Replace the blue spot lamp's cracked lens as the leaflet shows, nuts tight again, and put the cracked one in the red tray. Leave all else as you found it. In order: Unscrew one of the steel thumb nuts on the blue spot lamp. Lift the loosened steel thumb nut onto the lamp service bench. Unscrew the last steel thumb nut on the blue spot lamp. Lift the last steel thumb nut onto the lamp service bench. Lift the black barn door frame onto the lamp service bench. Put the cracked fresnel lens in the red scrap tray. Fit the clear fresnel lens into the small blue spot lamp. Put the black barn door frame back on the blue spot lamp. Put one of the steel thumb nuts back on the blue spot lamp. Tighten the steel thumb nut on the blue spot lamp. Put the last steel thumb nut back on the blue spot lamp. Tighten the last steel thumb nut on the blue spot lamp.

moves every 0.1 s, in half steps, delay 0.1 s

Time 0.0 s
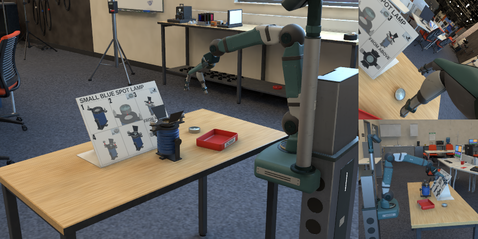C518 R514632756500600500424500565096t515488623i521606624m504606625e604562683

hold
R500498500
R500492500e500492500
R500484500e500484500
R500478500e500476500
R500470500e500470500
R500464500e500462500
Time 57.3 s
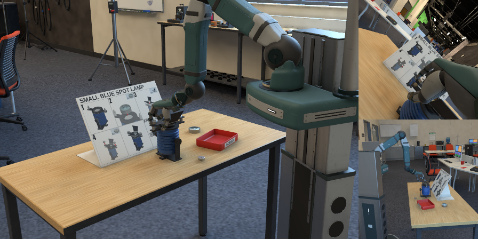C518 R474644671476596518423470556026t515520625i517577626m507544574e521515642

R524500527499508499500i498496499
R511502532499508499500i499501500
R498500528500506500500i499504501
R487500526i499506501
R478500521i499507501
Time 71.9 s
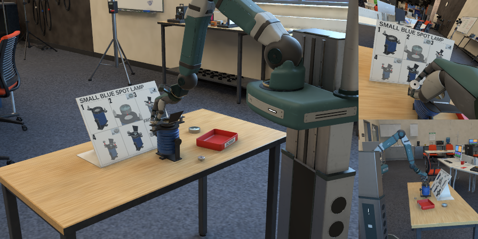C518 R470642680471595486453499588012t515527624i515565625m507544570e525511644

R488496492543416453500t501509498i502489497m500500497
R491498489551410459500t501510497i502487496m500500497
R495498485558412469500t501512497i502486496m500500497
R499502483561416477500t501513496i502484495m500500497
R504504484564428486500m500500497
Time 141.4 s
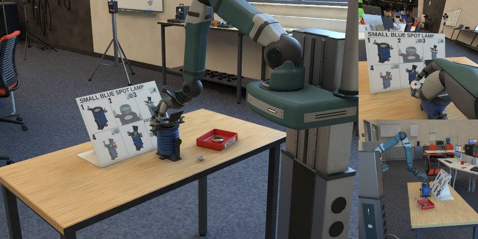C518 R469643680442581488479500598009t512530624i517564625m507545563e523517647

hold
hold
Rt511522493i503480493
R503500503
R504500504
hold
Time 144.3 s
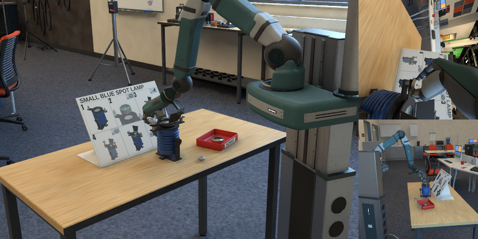C518 R469643679498583555400500496013t515528625i515568625m506543574e521513640

R499498504470526503500t502520493i504476492m500500497
R499496507454546506500m500500497
R499496510443566513500t504517495i503480494m500500497
R502496510439578520500t505520494i503479493m500500497
R505496510443586529500t507520493m500500497
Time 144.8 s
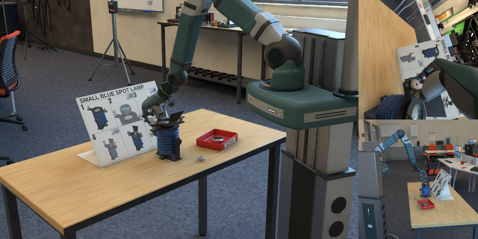C518 R469643680507596526404499529010t512529624i516565625m507543570e523511641

R508498510449588538500m500500497
R512500508454588547500t509520493m500500497
R516502506461582554500
R516506504470570559500t513520494m500501497
R517506502478556556500
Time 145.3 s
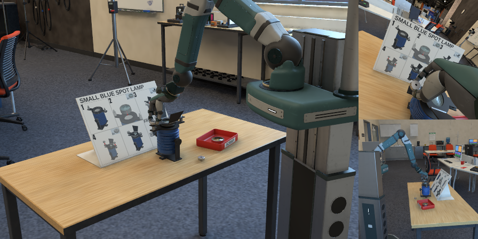C518 R469643680465592485460499591008t507531623i516564625m507543565e524514645

R513504504488534537500
Rt515519494m500501499
R499500501
hold
Rt510514496i502485495
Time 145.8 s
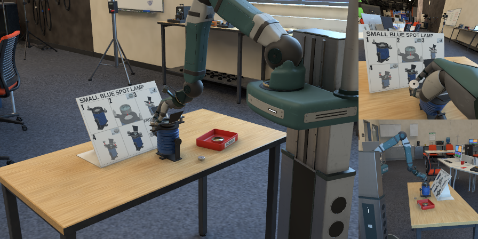C518 R470643680443581488479500598008t511531623i516564625m507545563e523517647

Rt503505499i500495499
R496494502t499499500i500501500
R500476500t500497500i500503500
R506456497503498500500t501495500i500505500
R528440487511494497500t504490501i500509500m500499505
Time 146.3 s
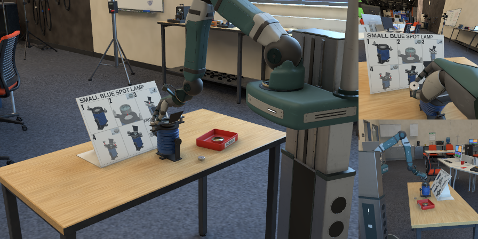C518 R471639680443581488479499598013t510528623i515567625m507545563e525512645

R547436478518488495500t504491501i500507500m500498507
R557442473524484492500t504494501i500504500m500499508
R560454473528482487500m500500506
R558470478529480486500t502499500m500500505
R552486482529482483500
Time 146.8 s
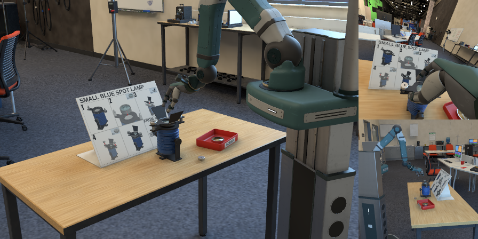C518 R484626675450587498467483593024t514520624i515574625m507544572e534501640

R545500487526482480500
R541510491525482479500
R538518494523482478500
R534526496523482478500
R531532499523482478500
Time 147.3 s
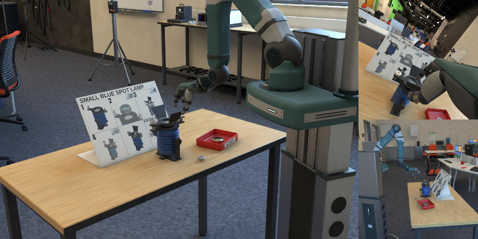C518 R498628672468594514445470578024t515520624i515574625m507543574e537500642

R530538500522482476500
R528542502521480474500
R526546505520480475500
R524550506520482475500
R523554507520482475500
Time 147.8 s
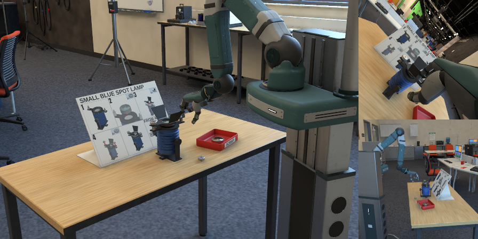C518 R505639673484595527427470562024t515520624i515574625m507543574e533508648

R523558507520480475500
R522560509519480474500
R520562510517480475500
R519564509517480475500
R519568509516480474500
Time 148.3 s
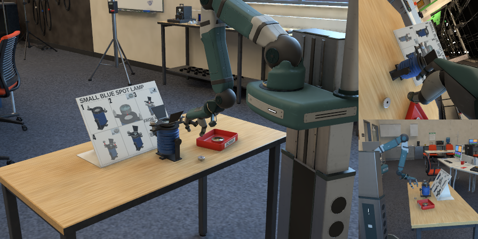C518 R512657676501590544410482540024t515520624i515574625m507543574e527527659

R519568512516480474500
R519570512516480474500
R516568512514480475500
R512564508511486483500
R507556504507492490500
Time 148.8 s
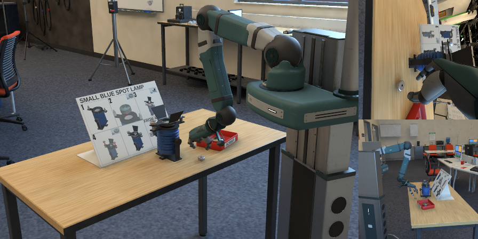C518 R516673680511582556403497523024t515520624i515574625m507543574e525541664

R503532500
R501510499
hold
R500500500
hold
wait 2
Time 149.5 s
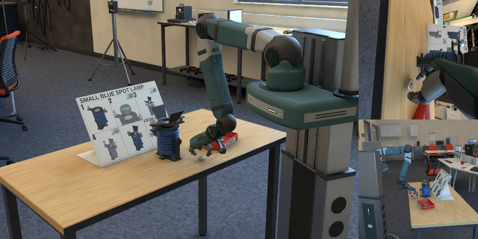C518 R517679680512581558402500521024t515520624i515574625m507543574e524549666

R497498500
hold
hold
hold
R500518500t500501500i500498500
R499532499t500505500i500494499m500500499
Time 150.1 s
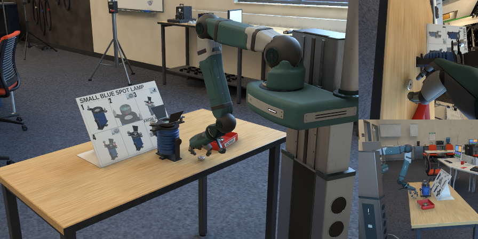C518 R517680680512581558402499521024t515520624i515574625m507543574e524551666

R499524499499498499500t500504501i500495500m499500500
Rt500504500i500495500
R500500500500500500500t500504500i500497500m500500501
Rt500504500i500495500
Rt500504500
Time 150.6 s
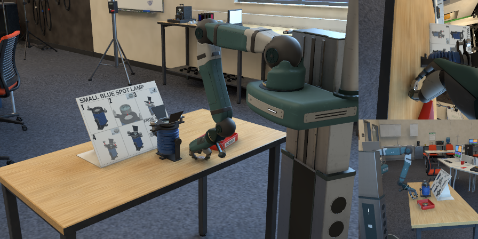C518 R517684680512581557402500521015t515526624i515567625m506543574e523554666

Rt500504500i500496500
Rt500501500i500499500
Rt501505499i501495499m500500498
Rt501508498i501492498m500500497
hold
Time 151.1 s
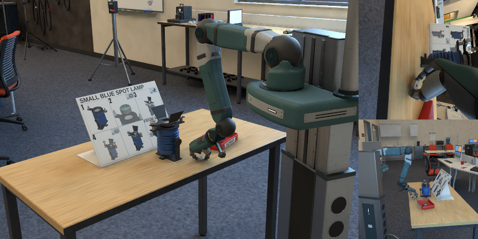C518 R516684680512581557402500521013t515527624i516566626m507543573e523553666

Rt500509498i501490498m500500497
Rm500500497
Ri501490497m500500497
Rm500500497
R500498500t501510498m500500497
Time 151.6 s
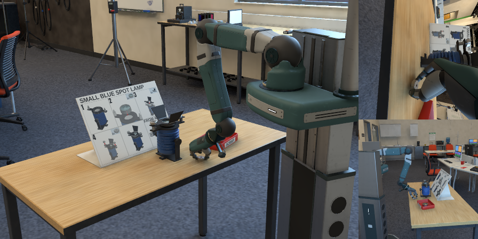C518 R516684680512581557402500521011t515528624i515564625m507543568e523553666

R500480500m500500497
R500456500t501511497m500500497
R499434501m500500497
R496418504i502490497m500501498
R493408507t501511497i502489497m500501498
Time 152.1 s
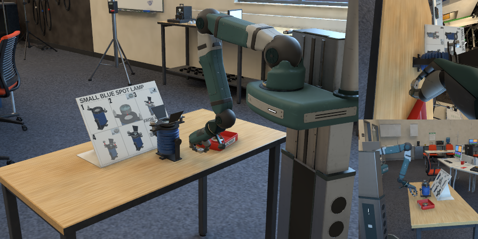C518 R516673680512581557402500521011t515528624i515565625m507544564e524545665

R493404510i502488497
R492400512m500501499
R491400513
R487402518
R483404522t500509498i501490498
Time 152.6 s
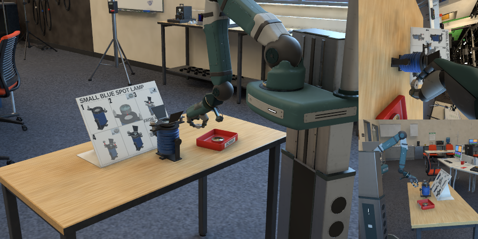C518 R513644684512581558402500520012t515528624i515564625m507545562e535510652

R477408531t500508498i501492498
R468420541t500504499i500495499m500500501
R457452553m500500502
R450488560
R450526563t501505499m500499502
